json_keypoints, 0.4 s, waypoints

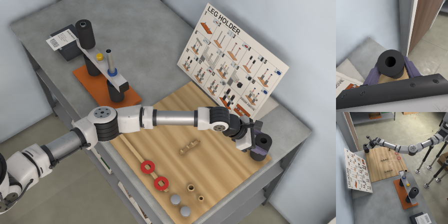R 993 -327 884, 53 -52 -67, -70 -72 0, 57. Camera 324 -583 2039, 37 41 -83, 74 -67 0
{"arm": {"points": [928.7, -264.0, 964.3, 1019.7, -298.9, 884.3, 965.8, -354.2, 884.4]}}

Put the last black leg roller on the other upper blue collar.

{"arm": {"points": [879.6, -140.2, 1055.7, 967.0, -177.9, 975.0, 919.6, -226.5, 975.1]}}
